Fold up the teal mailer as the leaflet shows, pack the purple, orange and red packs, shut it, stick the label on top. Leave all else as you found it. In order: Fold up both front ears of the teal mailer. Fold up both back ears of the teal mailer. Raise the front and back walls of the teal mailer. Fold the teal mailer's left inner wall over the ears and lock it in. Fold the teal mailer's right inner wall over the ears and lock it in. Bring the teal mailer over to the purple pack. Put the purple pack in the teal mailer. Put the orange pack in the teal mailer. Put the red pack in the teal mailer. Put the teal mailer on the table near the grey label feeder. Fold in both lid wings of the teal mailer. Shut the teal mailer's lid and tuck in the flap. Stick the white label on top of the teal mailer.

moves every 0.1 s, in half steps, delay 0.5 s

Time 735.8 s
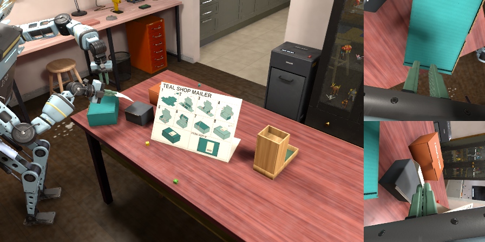C535 R404706613576544547536410526000e316709531 L384709646500600500401500490018e329639696

R460518523501512494500
hold
hold
hold
hold
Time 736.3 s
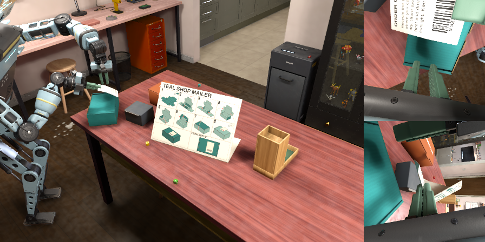C535 R381703625593533515533406506000e302724555 L384709646500600500401500490018e329639696

R502528503500502500500 L503500501
R502554506 L505500504499502498500
R491556504500502500500
R478544500 L501500502500502500500
R474538498
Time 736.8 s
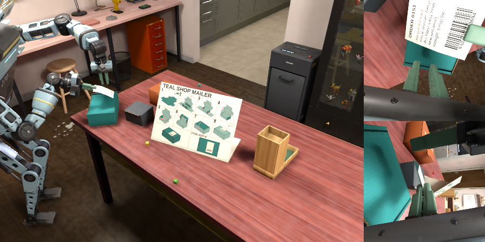C535 R376705628595531510531405504000e298726559 L384709646500600500401500490018e329639696

R479534497e483506485 L501504494
R483534500e487504487 L503526469e506510469
R487532499 L505548443e512526443
R489530498 L505558429e512540432
R492528498 L506556431e509544428
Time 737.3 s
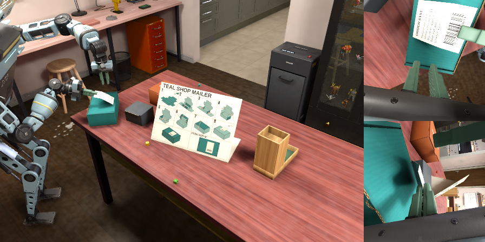C535 R374716629595531509530405503000e293728558 L385709647500600500400500491018e329639697

R494516499 L506558448e504544442
R497506499 L504560466e501542456
L503548483
R498498501500500500512 L501532494
L500516500
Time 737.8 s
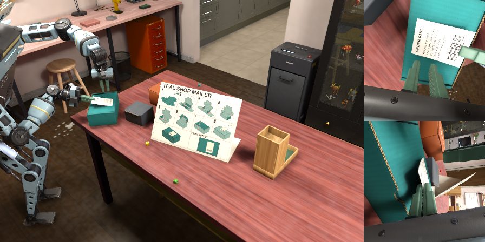C535 R370725628595531508530405503000e288730554 L386717636500600500400500491018e331644686

R498494501
hold
hold
hold
R499498498499500503500
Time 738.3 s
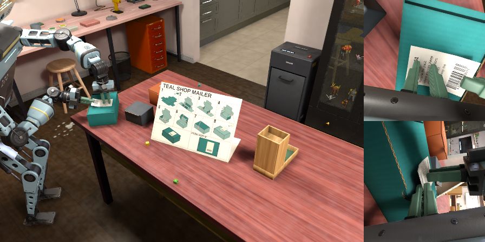C535 R369727628595531508530405503009e287730554 L387730628500600500400500491018e331653676

R481494496498500511500
R463488489497500521509 L496508501
R471474461499502530500 L480494499
R491458434498502536510 L462482497
R501448420496502537500 L446482495
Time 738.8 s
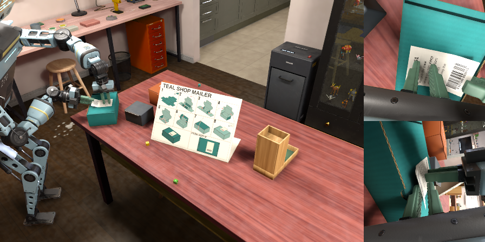C535 R369726628595531508531405503012e287730554 L387730628500600500400500491018e331653676

R505446415496502537510 L439496493
R506448413497500538500 L454516497e499488520
R506452423498500536500 L477526499
R503470452497502521500 L492520498
R503490483498502508500
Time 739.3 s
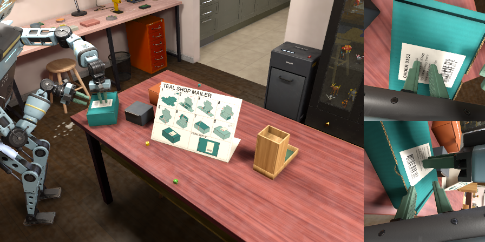C535 R363719618584553507553415505030e287730554 L381728627500600500400500491018e331651680

hold
R502500499
hold
hold
R502480482500500500515 L496474508501498502503
